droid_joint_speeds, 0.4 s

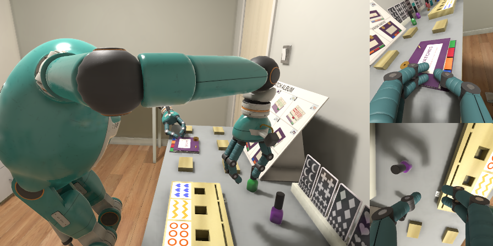R joints 83 85 -56 93 -85 91 20, 508 -396 116, -1 0 -100, -99 -15 1, 36, tips 0 -27 145, 12 26 147, -12 26 146. L joints 31 69 -34 125 -81 26 -161, 399 100 28, 27 -86 -43, -93 -11 -36, 7, tips 0 13 145, 12 -12 146, -12 -12 146. Torso joints 421. Base. Camera 294 -836 388, 13 94 -31, 99 -13 3

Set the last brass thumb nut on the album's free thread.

[-0.16, 0.11, 0.10, -0.70, 0.02, 0.01, -1.13, 0.71, 0.000, 0.000, 0.000, 0.000, 0.000, 0.000, 0.000, 0.000, 0.000, 0.00, 0.01, 0.01, 0.01, 0.00, 0.00, 0.01, 0.89, 0.000, 0.000, 0.000, 0.000, 0.000, 0.000, 0.000, 0.000, 0.000, -0.003, 0.000, 0.000, 0.000]
